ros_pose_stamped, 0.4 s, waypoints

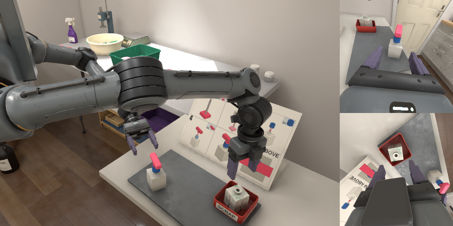R 650 -352 176, 0 0 -100, -100 -7 0, 67. L 423 -70 108, 8 -96 -26, -100 -9 0, 74. Base. Camera 246 -804 741, 30 79 -54, 94 -35 0
right_pose: {position: {x: 0.6495, y: -0.3516, z: 0.1762}, orientation: {x: 0.733, y: -0.681, z: -0.002, w: 0.000}}
right_gripper: {position: 0.0675}
left_pose: {position: {x: 0.4232, y: -0.0698, z: 0.1076}, orientation: {x: 0.584, y: -0.536, z: 0.450, w: 0.412}}
left_gripper: {position: 0.0739}
base: {forward: 0.0000, left: 0.0000, turn_left: 0.000}

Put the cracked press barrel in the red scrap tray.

finished: true
